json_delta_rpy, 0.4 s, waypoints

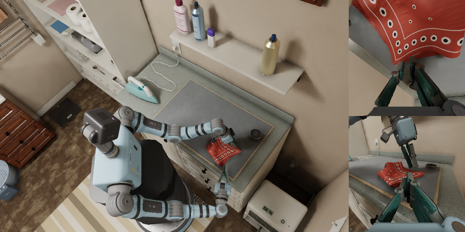R 509 -2 913, 26 96 -11, 97 -26 0, 0. L 577 137 920, 35 -9 -93, -16 98 -15, 14. Camera 453 -453 2319, -12 51 -85, 98 -6 -18

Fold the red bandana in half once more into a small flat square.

{"right": {"position": {"x": 0.2, "y": -0.5, "z": -0.3}}, "left": {"position": {"x": 19.0, "y": -17.1, "z": -1.4}, "rotation": {"roll": 10.6, "pitch": 3.6, "yaw": -6.1}, "grip": 0.43}}
